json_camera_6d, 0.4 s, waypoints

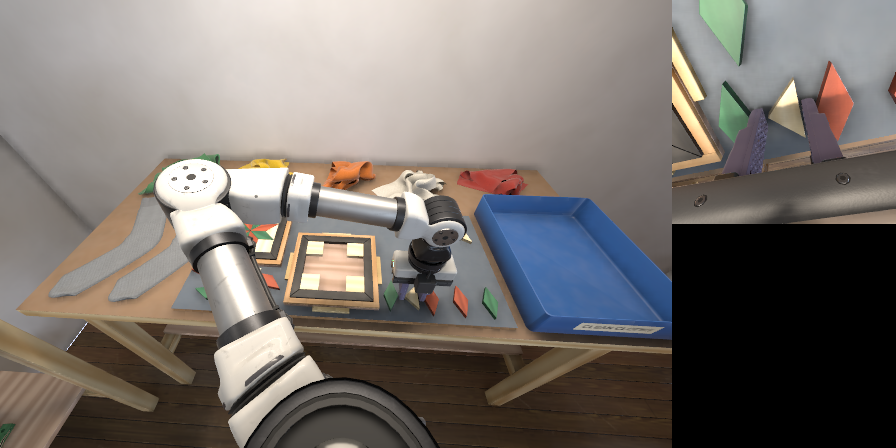R 167 154 575, 1 71 71, 100 5 -6, 33. Base. Camera 546, 0 -71 -71
{"arm": {"position": [0.167, 0.154, 0.575], "rotation": [0.077, -0.705, 0.705, 0.997, 0.051, -0.058], "gripper": 0.033}, "base": [0.000, 0.000, 0.000]}

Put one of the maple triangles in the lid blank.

{"arm": {"position": [0.168, 0.154, 0.575], "rotation": [0.077, -0.711, 0.699, 0.997, 0.051, -0.058], "gripper": 0.026}, "base": [0.000, 0.000, 0.000]}
